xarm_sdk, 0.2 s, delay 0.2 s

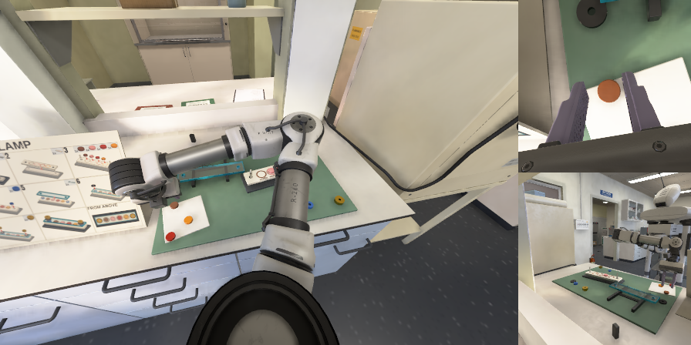R 571 309 63, 42 16 -89, 35 -94 0, 34. Base. Head 3 46. Camera 251 4 518, 70 3 -71, 5 -100 0
arm.set_servo_cartesian([570.7, 308.9, 63.4, 179.9, -27.0, 20.7])
arm.set_gripper_position(266)
base.move(0.0, 0.0, 0.0)
head.move(2.7, 45.6)

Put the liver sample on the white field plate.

arm.set_servo_cartesian([570.8, 308.6, 46.4, 180.2, -27.0, 20.6])
base.move(-0.1, -0.2, 0.0)
head.move(2.9, 45.5)
